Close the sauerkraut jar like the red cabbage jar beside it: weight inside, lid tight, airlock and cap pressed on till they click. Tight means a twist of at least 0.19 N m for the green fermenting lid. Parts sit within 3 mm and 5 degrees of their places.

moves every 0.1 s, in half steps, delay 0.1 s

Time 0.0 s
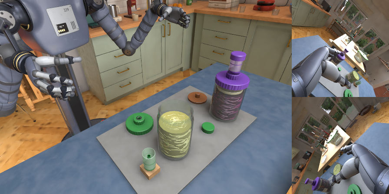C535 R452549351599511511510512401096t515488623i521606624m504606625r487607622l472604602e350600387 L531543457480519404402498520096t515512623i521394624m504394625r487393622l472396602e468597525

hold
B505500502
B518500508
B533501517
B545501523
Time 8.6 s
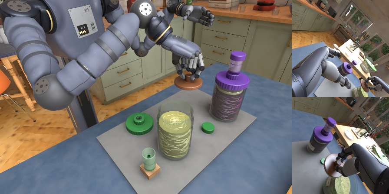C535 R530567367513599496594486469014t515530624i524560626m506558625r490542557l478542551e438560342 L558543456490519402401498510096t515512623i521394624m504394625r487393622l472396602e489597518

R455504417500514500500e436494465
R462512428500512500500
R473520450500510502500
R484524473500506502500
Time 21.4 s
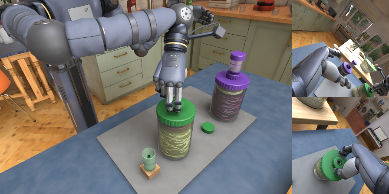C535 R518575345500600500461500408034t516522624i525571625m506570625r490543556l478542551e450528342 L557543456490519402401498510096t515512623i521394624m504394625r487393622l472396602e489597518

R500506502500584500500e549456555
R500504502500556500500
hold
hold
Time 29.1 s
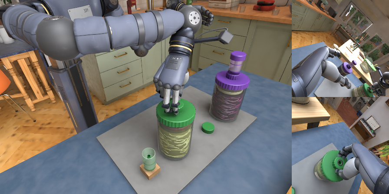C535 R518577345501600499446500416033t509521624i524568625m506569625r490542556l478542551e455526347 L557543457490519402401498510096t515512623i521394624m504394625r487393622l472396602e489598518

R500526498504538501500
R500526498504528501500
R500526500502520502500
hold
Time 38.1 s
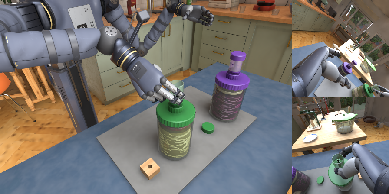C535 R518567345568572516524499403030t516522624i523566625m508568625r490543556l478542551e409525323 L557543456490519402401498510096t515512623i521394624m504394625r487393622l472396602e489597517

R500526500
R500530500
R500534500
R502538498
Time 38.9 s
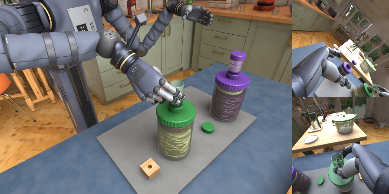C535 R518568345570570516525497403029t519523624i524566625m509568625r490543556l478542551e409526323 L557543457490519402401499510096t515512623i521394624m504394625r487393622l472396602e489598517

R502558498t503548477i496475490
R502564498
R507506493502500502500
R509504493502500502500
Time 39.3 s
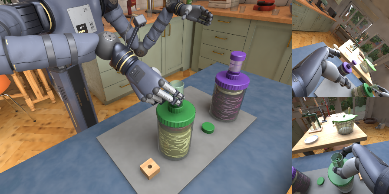C535 R518568345570570515525496403029t521523624i524567625m509567625r490543556l478542551e409526323 L557543457490519402401499510096t515512623i521394624m504394625r487393622l472396602e489597517

R509510495
hold
L500500500
hold
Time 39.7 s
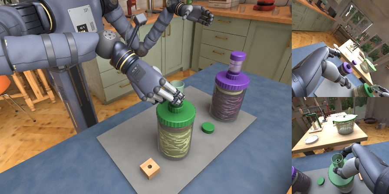C535 R518567344570570516525496403029t519522624i523566625m508567625r490543556l478542551e409526323 L557543457490519402401498510096t515512623i521394624m504394625r487393622l472396602e489598517

R505510495
R505504497
R505500497
hold
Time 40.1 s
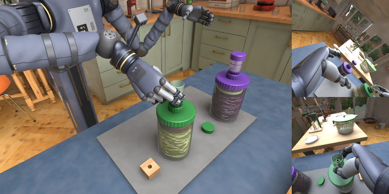C535 R518567344570570516525497403029t518522624i522566625m508567625r490543556l478542551e409526323 L557543456490519402401498510096t515512623i521394624m504394625r487393622l472396602e489598517

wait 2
R503500496t502537487i499483494m498483493
R501500496t500511498i500495499m499495499
R501498496t500499500i500501500m500501500
R499494496t500499499i499503500m501502500
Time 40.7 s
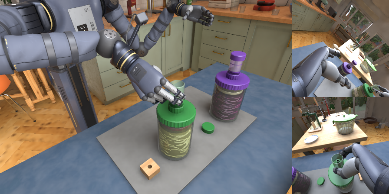C535 R518567344569570516525497403031t518521625i523566625m507567625r490543556l478542551e409526323 L558543456490519402401498510096t515512623i521394624m504394625r487393622l472396602e489597517

R487480494t500498499i499504500m501504500
R469464492t501498499i500505500m500505500e466480497
R447446490500502502500t499492499i501512500m499512500r500499502l501498503
R436434497499502504500t498486500i501519500m499519500r500498506l501498506
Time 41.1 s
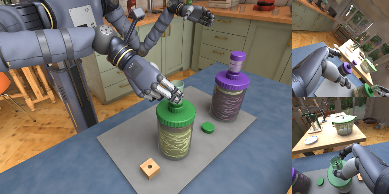C535 R515563343570570516525497403039t518516624i522570625m508570625r490543556l478542551e405524322 L558544456490519402401498510096t515512623i521394624m504394625r487393622l472396602e489598517

R438436528499504508500i501517500m499517500r500498504l500499504
R449446559499504510500t498493501r500499506l500500502
R482460582498504512500r500499505l500500502e555462508
R518472589498506514500e601454514
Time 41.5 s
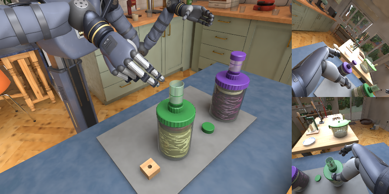C535 R502550348567573513522497403071t516503624i523589625m507590625r490541561l478540556e398519322 L557543456490519402401498510096t515512623i521394624m504394625r487393622l472396602e489598517

R553482584498506514500e629454528
R579490572498506512500t500501500r500500501l500500502
R591494559499506510500
R593500554499506510500
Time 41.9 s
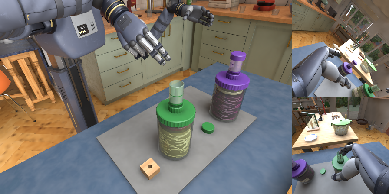C535 R511546365560579509518498402072t515503625i524590625m507590625r490540566l478539558e422510328 L558544456490519402401498510096t515512623i521394624m504394625r487393622l472396602e489598517

R593510545500506512500e602486561
R591522539500504512500
R587542526499504510500
R579562513499506510500
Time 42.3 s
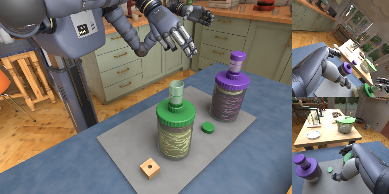C535 R531548375553585506514499401072t515503625i524590625m507590625r490540566l478539559e445508341 L558543456490519402401498510096t515512623i521394624m504394625r487393622l472396602e489597517

R565578499499506510500
R550590487499506510500e538540532
R534596476499506508500e527544522
R524598471499506510500e520548517
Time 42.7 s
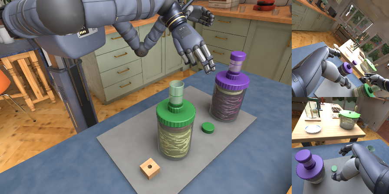C535 R546564376546589503509499400072t515503625i524590625m507590625r490540566l478540559e458515351 L558543456490519402401498510096t515512623i521394624m504394625r487393622l472396602e489597517

R519600468501506510500e516552514
R517598468501506510500e514550516
R514598470501506510500e515552520
R514598474501504510500e515554524
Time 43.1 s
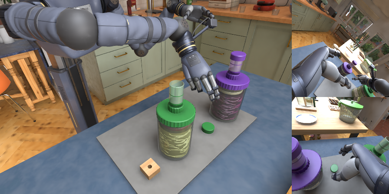C535 R550586370539592501505499400072t515503625i524590625m507590625r490540566l478540559e462526355 L558543456490519402401498510096t515512623i521394624m504394625r487393622l472396602e489597517

R511588479499504508500e514548526
R508576485499504508500e516542531
R503560490
R501544496500502502500
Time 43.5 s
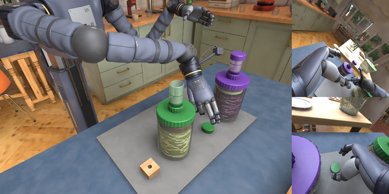C535 R553605365532595500502500400072t515503625i524590625m507590625r490540566l478540559e465537361 L558544456490519402401498510096t515512623i521394624m504394625r487393622l472396602e489598517

R498524500
R500506500
hold
hold
R500518500t500503500i500496500m499496500
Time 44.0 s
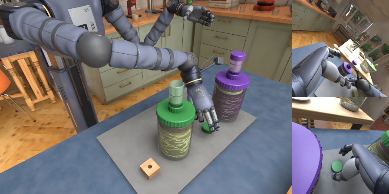C535 R553611364531595500501500400072t515503625i524590625m507590625r490540566l478540559e466541363 L558543456490519402401498510096t515512623i521394624m504394625r487393622l472396602e489598517

R500536500t500504500i500495500m499495500
R500540500t500504500i500495500m500495500
R500532500t500504500i500495500m500495500
R498518502t500504500i500495500m500495500
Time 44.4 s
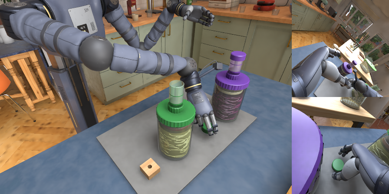C535 R553617364531595500501500400064t515507625i523585625m506586625r490540566l478540559e466544365 L558543456490519402401498510096t515512623i521394624m504394625r487393622l472396602e489598517

Rt500504500i500495500m500495500
Rt500504500i500495500m500495500
R500500498t500504500i500495500m500495500
Rt500504500i500495500m500495500
